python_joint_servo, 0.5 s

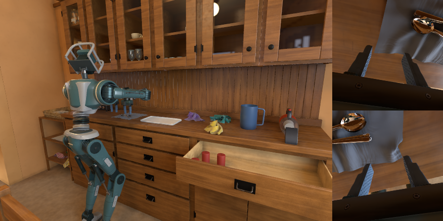R joints 81 19 -84 101 -98 94 80, 412 -21 250, 0 0 -100, 1 -100 0, 57. L joints 99 46 -106 114 92 -79 -109, 410 173 249, 0 0 -100, 6 -100 0, 56. Torso joints 433. Base. Camera -770 -1289 599, 80 56 -20, 57 -82 -3
right.servo_j([1.414, 0.340, -1.472, 1.767, -1.708, 1.646, 1.404])
right.gripper.move(0.057)
left.servo_j([1.735, 0.799, -1.853, 1.994, 1.609, -1.372, -1.907])
left.gripper.move(0.056)
torso.move(0.433)
base.move(0.000, 0.000, 0.000)

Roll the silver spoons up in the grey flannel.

right.servo_j([1.354, 0.345, -1.520, 1.798, -1.772, 1.596, 1.435])
left.servo_j([1.683, 0.789, -1.913, 2.056, 1.515, -1.298, -1.724])
torso.move(0.432)
